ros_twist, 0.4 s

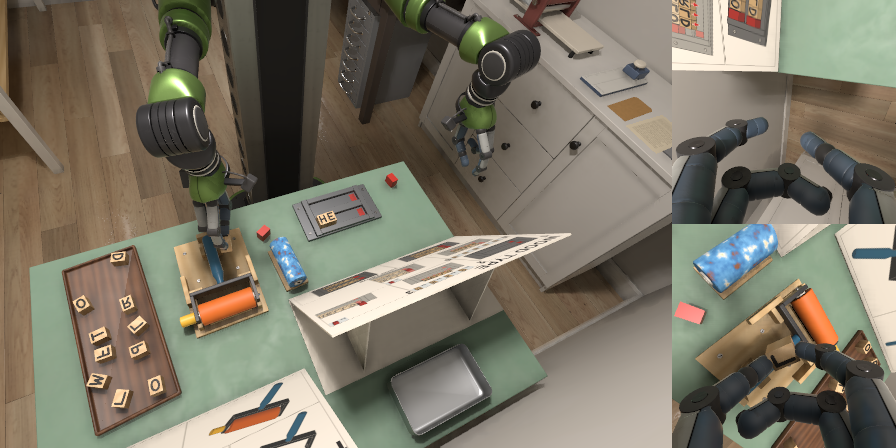R 361 -270 110, 47 -8 -88, 76 -47 45, 0, tips 0 -19 145, 12 18 147, -12 -22 98. L 389 282 147, 48 7 -88, -88 2 -48, 8, tips 0 24 146, 12 -23 147, -12 21 97. Base. Camera 726 -272 719, -44 30 -85, 40 91 12

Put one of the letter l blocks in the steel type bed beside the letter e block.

right_twist: {linear: {x: -0.018, y: 0.263, z: -0.013}, angular: {x: 0.24, y: 0.18, z: 0.24}}
right_gripper: {position: 0.000}
right_thumb: {thumb_x: 0.000, thumb_y: 0.000, thumb_z: 0.000}
right_index: {index_x: 0.000, index_y: 0.000, index_z: 0.000}
right_middle: {middle_x: 0.000, middle_y: 0.000, middle_z: 0.000}
left_twist: {linear: {x: -0.001, y: 0.001, z: 0.000}, angular: {x: 0.00, y: 0.00, z: 0.00}}
left_gripper: {position: 0.007}
left_thumb: {thumb_x: 0.000, thumb_y: 0.000, thumb_z: 0.000}
left_index: {index_x: 0.000, index_y: 0.000, index_z: 0.000}
left_middle: {middle_x: 0.000, middle_y: 0.000, middle_z: 0.000}
cmd_vel: {linear: {x: 0.000, y: 0.000}, angular: {z: 0.000}}
